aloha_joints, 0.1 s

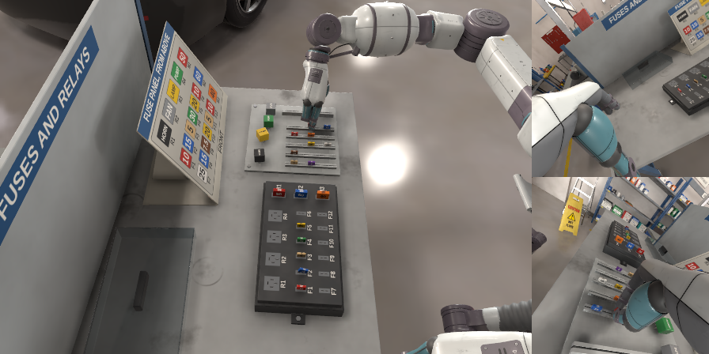R joints 126 85 -87 95 130 -76 -70, 629 -513 32, 2 9 -100, 26 96 10, 0, tips 22 48 153, 25 68 155, 9 56 78. L joints 151 70 -67 136 -84 101 -114, 501 248 288, 0 0 -100, -100 0 0, 119, tips 22 14 152, 30 -130 154, 6 -130 154. Torso joints 279. Camera 740 411 905, 1 -63 -77, -100 -4 1
[2.639, 1.218, -1.172, 2.373, -1.474, 1.763, -1.991, 1.00, 0.022, 0.014, 0.152, 0.030, -0.130, 0.154, 0.006, -0.130, 0.154, 2.195, 1.492, -1.514, 1.654, 2.263, -1.326, -1.216, 0.00, 0.022, 0.048, 0.153, 0.025, 0.068, 0.155, 0.009, 0.056, 0.078, 0.279]

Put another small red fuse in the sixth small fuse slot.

[2.639, 1.218, -1.172, 2.373, -1.475, 1.763, -1.991, 1.00, 0.022, 0.014, 0.152, 0.030, -0.130, 0.154, 0.006, -0.130, 0.154, 2.196, 1.491, -1.512, 1.648, 2.263, -1.330, -1.218, 0.00, 0.023, 0.056, 0.151, 0.026, 0.059, 0.152, 0.009, 0.056, 0.078, 0.279]
